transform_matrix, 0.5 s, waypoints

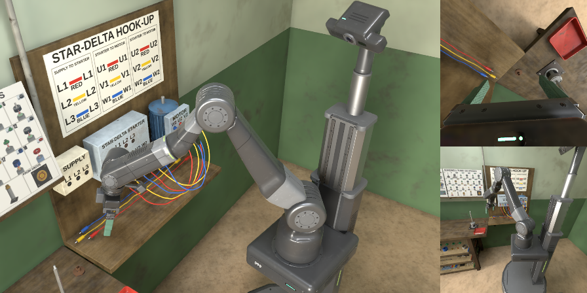R 448 -479 924, 23 -15 -96, 56 83 0, 110. Base. Camera 939 465 1903, -60 -56 -57, -68 73 0
matrix: -0.798 0.559 0.225 0.448 0.537 0.829 -0.155 -0.479 -0.273 -0.003 -0.962 0.924; gripper: 0.110
base: 0.000 0.000 0.000

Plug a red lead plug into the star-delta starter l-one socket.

matrix: -0.985 0.016 0.172 0.442 0.009 0.999 -0.043 -0.572 -0.172 -0.041 -0.984 0.771
